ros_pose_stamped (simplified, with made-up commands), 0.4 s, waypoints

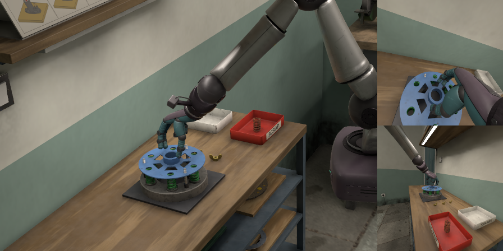R 602 61 967, 18 22 -96, 79 -61 0, 59, tips 15 10 124, 24 84 126, 6 84 125, -10 41 58, -22 41 52. Camera 80 1542 1815, 27 -85 -44, -96 -26 -8
pose: {position: {x: 0.6018, y: 0.0611, z: 0.9671}, orientation: {x: -0.888, y: -0.437, z: -0.129, w: 0.061}}
gripper: {position: 0.0588}
thumb: {thumb_x: 0.0147, thumb_y: 0.0097, thumb_z: 0.1244}
index: {index_x: 0.0235, index_y: 0.0836, index_z: 0.1257}
middle: {middle_x: 0.0062, middle_y: 0.0835, middle_z: 0.1254}
ring: {ring_x: -0.0103, ring_y: 0.0411, ring_z: 0.0579}
little: {little_x: -0.0220, little_y: 0.0405, little_z: 0.0519}

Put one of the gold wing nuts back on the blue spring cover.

pose: {position: {x: 0.6007, y: 0.0611, z: 0.9855}, orientation: {x: -0.888, y: -0.438, z: -0.128, w: 0.061}}
gripper: {position: 0.0618}
thumb: {thumb_x: 0.0147, thumb_y: 0.0088, thumb_z: 0.1244}
index: {index_x: 0.0235, index_y: 0.0851, index_z: 0.1256}
middle: {middle_x: 0.0062, middle_y: 0.0850, middle_z: 0.1253}
ring: {ring_x: -0.0103, ring_y: 0.0408, ring_z: 0.0628}
little: {little_x: -0.0207, little_y: 0.0387, little_z: 0.0585}
